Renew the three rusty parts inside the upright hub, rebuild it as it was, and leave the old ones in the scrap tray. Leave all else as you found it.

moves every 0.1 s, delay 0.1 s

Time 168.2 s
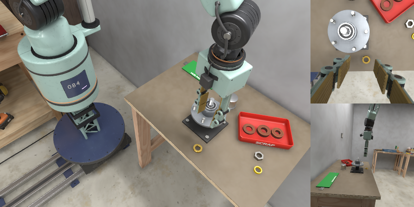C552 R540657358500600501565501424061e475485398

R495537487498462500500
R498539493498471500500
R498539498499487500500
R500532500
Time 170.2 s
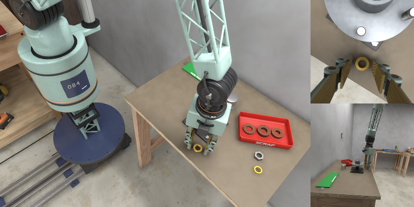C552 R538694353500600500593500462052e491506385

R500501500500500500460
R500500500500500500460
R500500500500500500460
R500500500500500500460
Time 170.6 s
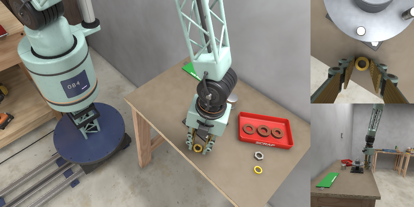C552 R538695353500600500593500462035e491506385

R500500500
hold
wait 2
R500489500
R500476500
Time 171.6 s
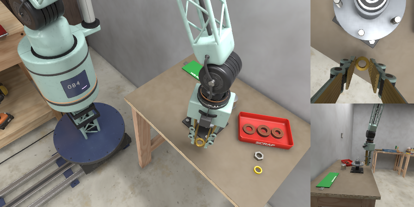C552 R539677353501600499593499462034e481493392

R510456524
R512459530
R513462534
R514465536
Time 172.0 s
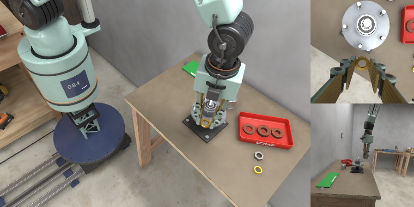C552 R543658365501600499593499462034e475482405

R515472537
R514481536
R511497528
R507509517
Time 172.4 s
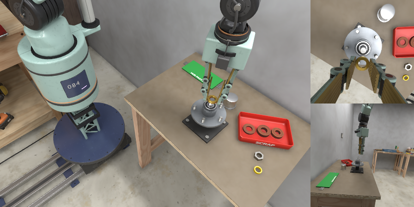C552 R548647380500600498593499462034e474478416

R504514507
R501510502
R500506500
hold
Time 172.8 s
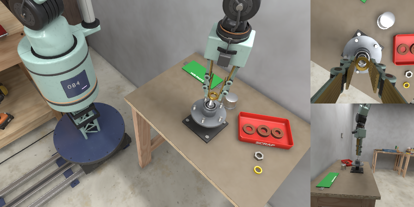C552 R550651383500600500593500462034e477480415

hold
hold
R500503500
R500506500
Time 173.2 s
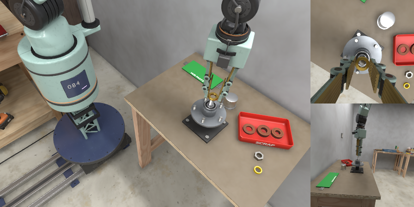C552 R550652383500600500593500462034e477480415

R500509500
R500512500
R500520500
R500526500
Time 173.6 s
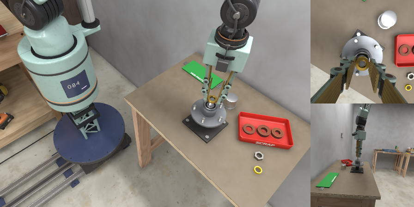C552 R550658383500600500593500462034e481483413

R500522500
R500513500
R500509500
R500512500
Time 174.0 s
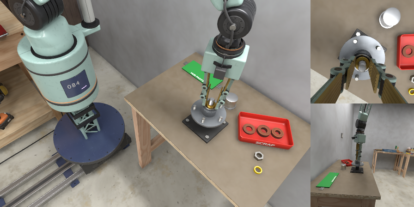C552 R550663383500600500593500462035e484485412

R500514500
R500515500
R500516500
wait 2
R500508500
R500502500500500500519
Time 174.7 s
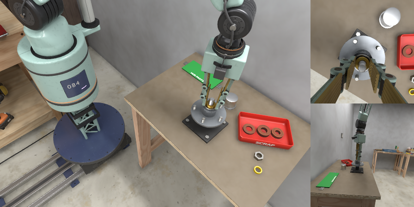C552 R550663383500600500593500462034e484486412

R500501500
hold
hold
R500496500
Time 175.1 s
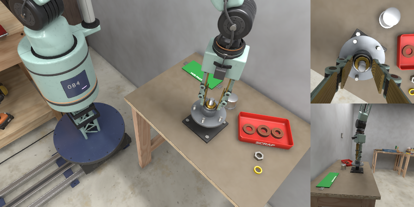C552 R550664383500600500593500462054e484486412

R500480500
R501465499500500500504
R507463494
R516472486
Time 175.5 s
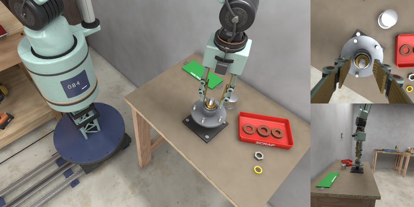C552 R550653383501600500593499462058e478480415

R528488476
R536501469
R540512466
R540517466
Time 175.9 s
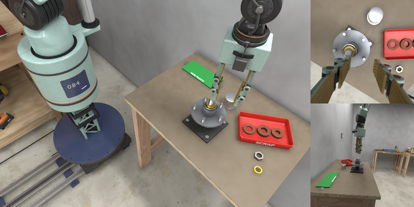C552 R563649372499600500593501462058e485488408

R539521467
R538526467
R536528469
R535530470
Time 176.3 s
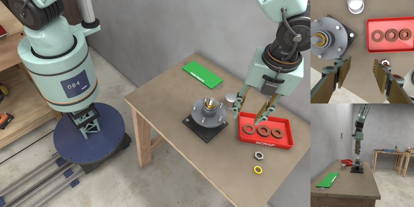C552 R579658358498600501593502462058e498505398

R534534472
R530537474
R522536480
R514533488
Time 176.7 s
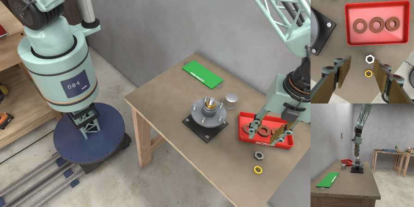C552 R593672347498600501593503462058e509524390

R507525494
R502518498
R500508500
hold
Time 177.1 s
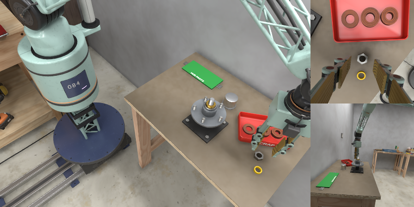C552 R595682344499600500593501462058e511528389

hold
hold
R500509500500500500493
R500516500
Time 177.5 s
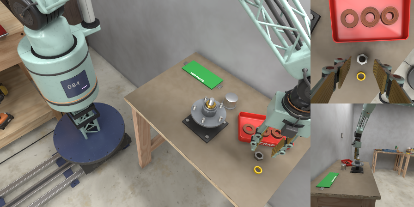C552 R595682344500600500593500462058e511529389

R501521500
R500519500
R500517500
R500515500
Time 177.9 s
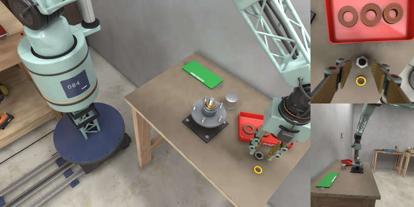C552 R595691344500600500593500462051e514534388

R500510500
R500505500
hold
hold
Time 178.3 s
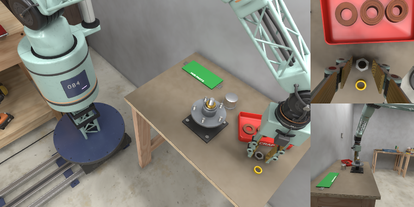C552 R595694344500600500593500462051e514536387

hold
R500500500500500500460
R500500500500500500460
R500500500500500500460
R500499500500500500461
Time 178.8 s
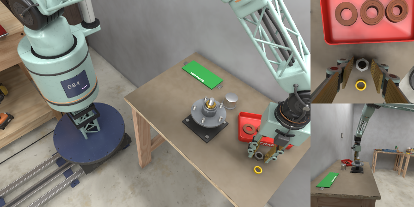C552 R595694344500600500593500462032e514535387

hold
hold
hold
hold
R500490500
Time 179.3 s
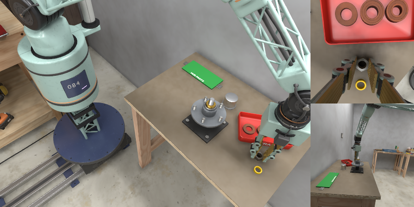C552 R595694344500600500593500462029e514535387

R500479500
R500464500
R499458501500498500500
R492455507501489501500
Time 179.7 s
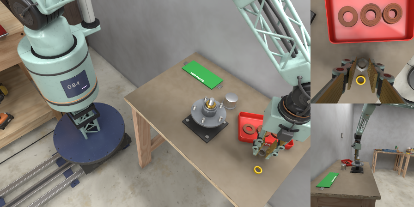C552 R595683344501600500593499462029e510527389

R484457514501480501500
R476462520500477501500
R471464525500476501500
R468469528501476502500
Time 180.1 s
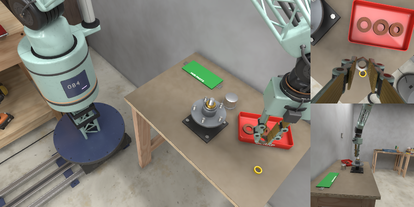C552 R587665351502600499600498491029e500508397

R466471529501476503500
R465474530501476503500
R464476531501476502500
R463479532502476502500
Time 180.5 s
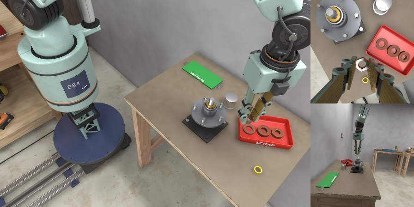C552 R573653364502600498596499527029e487491406

R462482532502476503500
R462487532501475503500
R465494531501475503500
R473505524501476502500
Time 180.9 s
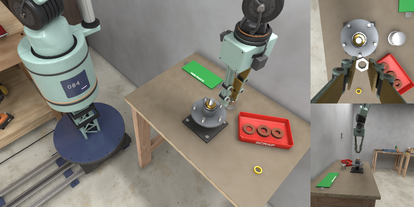C552 R556646378502600499579499561029e476479415

R483514515502478502500
R492516506502486502500
R498511501
R500505500
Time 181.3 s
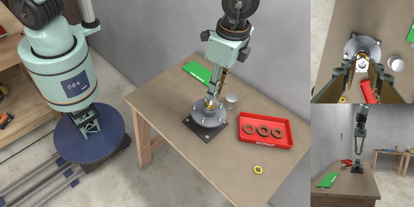C552 R550651383500600500561500579029e477479415

R500502500
hold
hold
R500503500
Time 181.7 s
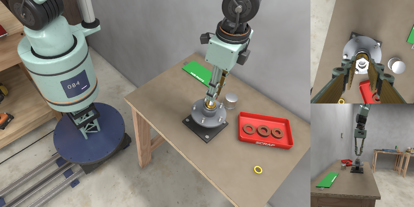C552 R550651383500600500561500579029e477480415

R500506500
R500512499
R500515500
R500515500
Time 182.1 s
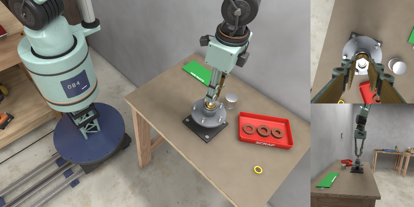C552 R550655383500600500561500579029e479482414

R500513500
R500507500
R500502500
hold
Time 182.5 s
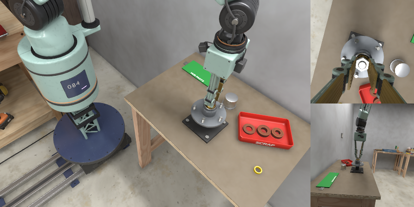C552 R550659383500600500561500579029e481483413

R500502500
R500502500500503500500
R500502500500517500500
R500502500500532500500
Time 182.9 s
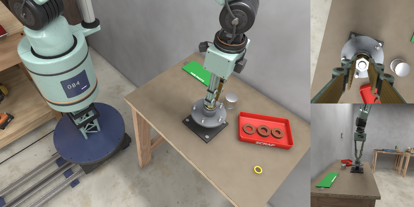C552 R550659383500600500569500572029e481483413

R500502500500539500500
R500502500500541500500
R500502500500541500500
R500502500500541500500
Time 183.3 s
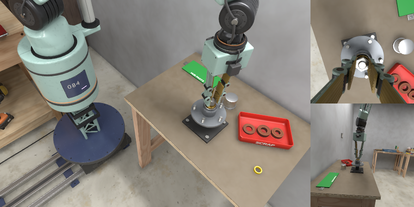C552 R550659383500600500598500520029e481483413

R500502500500541500500
R500502500500541500500
R500502500500541500500
R500502500500541500500
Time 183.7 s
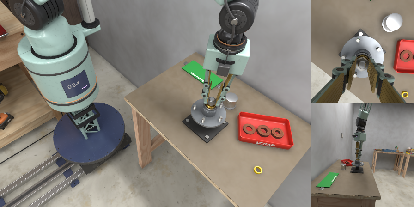C552 R550659383500600500591500459029e481483413

R500502500500541500500
R500502500500541500500
R500502500500540500500
R500502500500541500500
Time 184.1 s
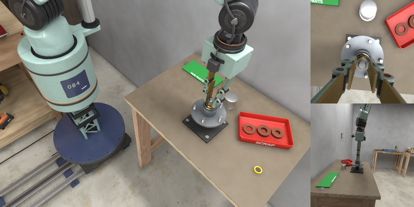C552 R550659383500600500551500414029e481483413

R500502500500541500500
R500502500500541500500
R500502500500541500500
R500502500500540500500
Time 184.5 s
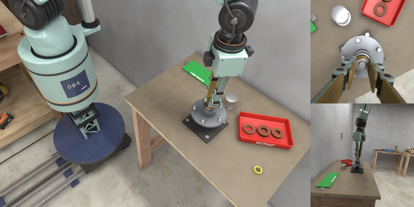C552 R550659383500600500491500400029e481483413

R500502500500540500500
R500502500500541500500
R500502500500541500500
R500502500500541500500
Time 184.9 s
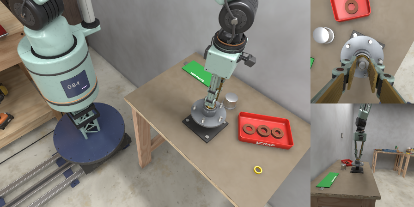C552 R550659383500600500435500424029e481483413

R500502500500541500500
R500502500500541500500
R500502500500541500500
R500502500500541500500
